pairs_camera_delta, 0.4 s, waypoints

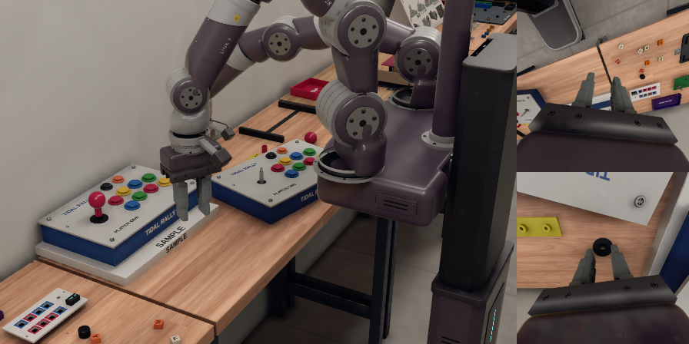R -148 5 1921, 1 89 45, -34 42 -84, 31. L -116 66 1316, 1 89 45, -87 23 -44, 32. Base. Camera 893, -1 -90 -44

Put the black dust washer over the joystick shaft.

R: position x=+0 y=+18 z=+10 rotation rx=+0.0 ry=+0.0 rz=+0.2 | L: position x=+0 y=+0 z=+0 | base forward=+0 left=+0 turn_left=+0.0
